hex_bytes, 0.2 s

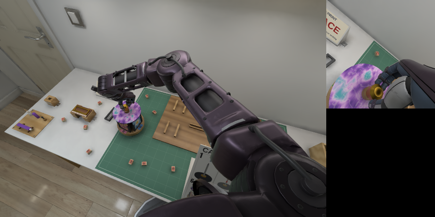R -178 560 422, -9 98 -19, 43 21 88, 24, tips 11 20 105, 20 58 105, 5 55 104, -9 36 47, -18 36 42. Base. Head -26 54. Camera 1550, 0 81 59, 100 0 0

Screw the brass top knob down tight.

8157F67FF7F97C96F89D17F97DB80380181F80180081E803800800800800800800800800800800800
